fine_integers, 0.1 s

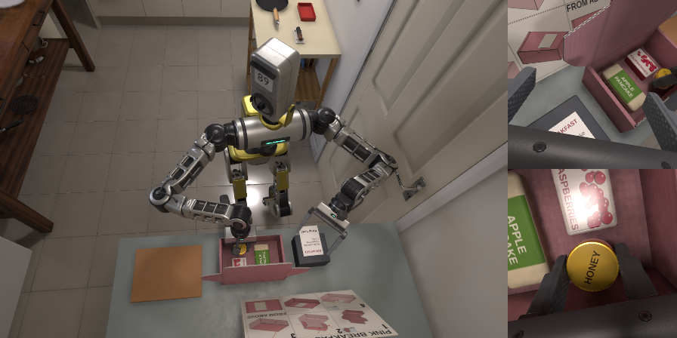R 442 -212 906, 24 -4 -97, -16 -99 0, 46. L 510 22 1071, 47 -65 -61, -81 -59 0, 110. Base. Camera 724 -302 2018, -47 18 -86, 24 97 6
44219,-21174,90600,30881,-2504,3765,4610,51016,2187,107055,22274,-11392,11042,11000,0,0,0

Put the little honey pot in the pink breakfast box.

44215,-21174,88200,30873,-2531,3814,3622,51038,2188,107043,22272,-11393,11044,11000,-1,0,-3
